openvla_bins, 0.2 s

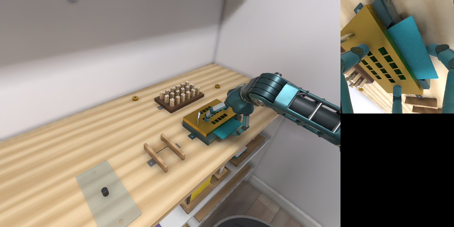R 193 20 632, -26 54 80, -37 71 -60, 109, tips 0 -63 153, 55 32 153, -54 31 153. Base. Camera 1261, 2 -78 -63

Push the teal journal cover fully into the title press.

130 129 125 128 128 128 180 128 134 128 130 128 128 132 126 128 128 128 128
